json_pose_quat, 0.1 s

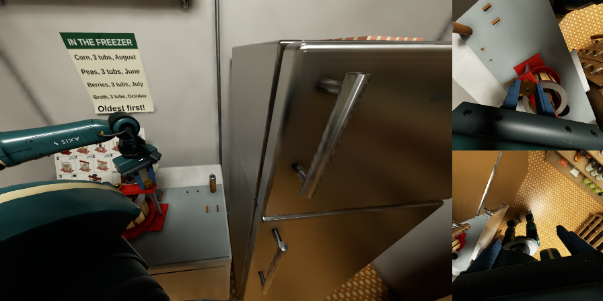R 282 -176 516, 0 1 -100, -9 -100 0, 110. L 256 475 215, 0 0 -100, -100 8 0, 28. Base. Head 34 34. Camera 103 50 586, 69 47 -55, 56 -83 0
{"right": {"position": [0.282, -0.176, 0.516], "rotation": [0.002, -0.999, 0.046, 0.001], "gripper": 0.110}, "left": {"position": [0.256, 0.475, 0.215], "rotation": [0.002, -0.680, 0.734, 0.000], "gripper": 0.028}, "base": [0.000, 0.000, 0.000], "head": [0.595, 0.586]}

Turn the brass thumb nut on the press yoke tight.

{"left": {"rotation": [0.001, -0.475, 0.880, 0.000], "gripper": 0.000}, "head": [0.593, 0.586]}
